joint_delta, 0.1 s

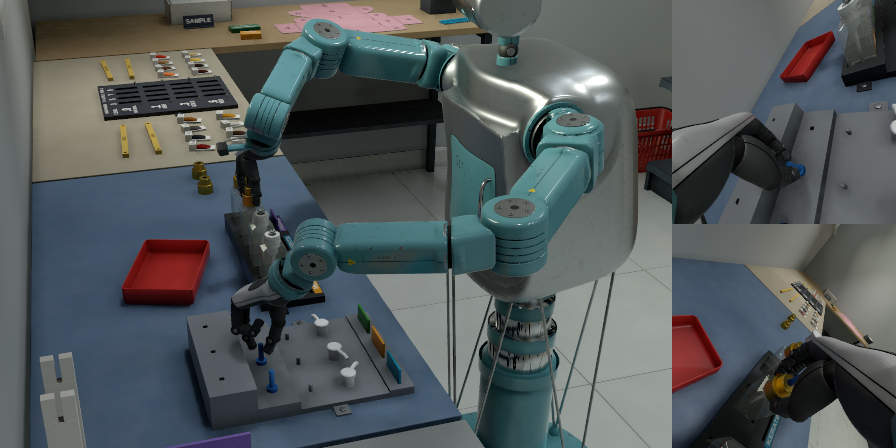R joints 115 5 -112 70 93 -109 148, 552 -125 129, 0 0 -100, 1 -100 0, 27, tips 10 27 124, 25 68 125, 6 69 125. L joints 91 50 -87 74 99 -50 -21, 630 288 60, 0 0 -100, -76 65 0, 4, tips 15 -33 125, 15 -61 126, 7 -44 74. Torso joints 260. Base. Camera 861 1461 839, -26 -86 -43, -96 29 0

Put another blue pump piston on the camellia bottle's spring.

R499501500499501500503501t499499500i500501500m500501500 L500500500500500500500496t500496500i501505500m500500500 B500500500
